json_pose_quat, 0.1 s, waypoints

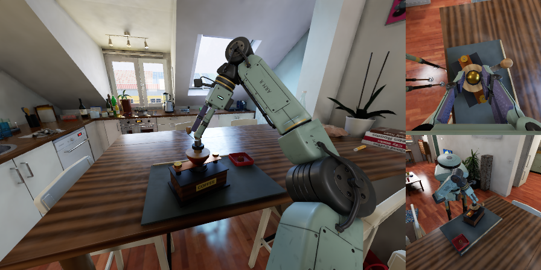R 656 128 223, -14 46 -88, 96 30 0, 35. Base. Head 13 19. Camera 247 21 352, 92 21 -32, 22 -97 0
{"arm": {"position": [0.656, 0.128, 0.223], "rotation": [0.200, -0.574, -0.780, -0.148], "gripper": 0.035}, "base": [0.000, 0.000, 0.000], "head": [0.226, 0.331]}

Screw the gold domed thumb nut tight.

{"arm": {"position": [0.656, 0.129, 0.222], "rotation": [0.160, -0.747, -0.616, -0.190], "gripper": 0.019}, "head": [0.218, 0.332]}
